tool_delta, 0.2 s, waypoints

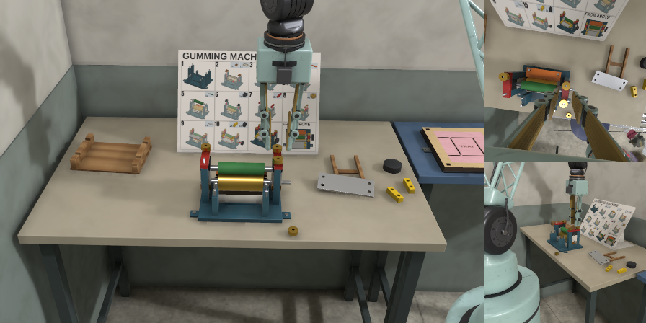R 94 624 1058, 0 100 -1, 100 0 -1, 38. Base. Camera 1627, 0 55 84, 100 -1 0

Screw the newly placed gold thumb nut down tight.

R519500504500501463500 B500500500
